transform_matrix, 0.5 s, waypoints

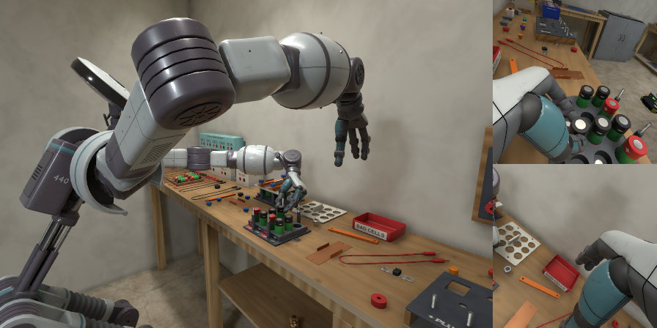R 583 -637 312, 0 0 -100, 100 0 0, 119, tips 21 -14 152, 30 130 154, 6 130 155. L 625 -360 72, -68 13 -72, 16 99 3, 12, tips 22 -36 153, 23 -81 154, 9 -56 79. Base. Camera -193 -966 464, 70 69 -20, 70 -72 -3
right matrix: 0.000 1.000 0.000 0.583 1.000 0.000 0.000 -0.637 0.000 0.000 -1.000 0.312; gripper: 0.119; thumb: 0.021 -0.014 0.152; index: 0.030 0.130 0.154; middle: 0.006 0.130 0.155
left matrix: -0.711 0.159 -0.685 0.625 0.093 0.987 0.132 -0.360 0.697 0.030 -0.717 0.072; gripper: 0.012; thumb: 0.022 -0.036 0.153; index: 0.023 -0.081 0.154; middle: 0.009 -0.056 0.079
base: 0.000 0.000 0.000

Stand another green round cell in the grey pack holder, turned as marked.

right matrix: 0.001 1.000 0.000 0.583 1.000 -0.001 0.000 -0.637 0.000 0.000 -1.000 0.312
left matrix: -0.711 0.159 -0.685 0.624 0.093 0.987 0.133 -0.361 0.697 0.030 -0.717 0.072; gripper: 0.015; thumb: 0.022 -0.033 0.153; index: 0.023 -0.083 0.155
